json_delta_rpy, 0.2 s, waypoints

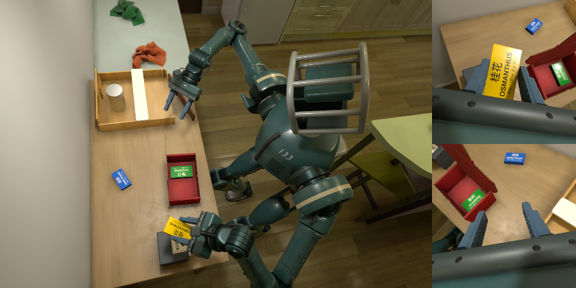R 389 -255 986, 56 48 -68, 66 -75 1, 57. L 488 159 1002, 57 -48 -67, -64 -77 0, 46. Base. Camera 548 306 1817, -27 -41 -87, -93 33 14

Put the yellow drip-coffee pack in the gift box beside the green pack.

{"right": {"position": {"x": -0.3, "y": 0.2, "z": 0.2}}, "left": {"position": {"x": -0.2, "y": 0.0, "z": 0.0}, "rotation": {"roll": -0.4, "pitch": -0.2, "yaw": 0.0}, "grip": 0.39}, "base": {"forward": -15.1, "left": 7.2, "turn_left": -1.8}}
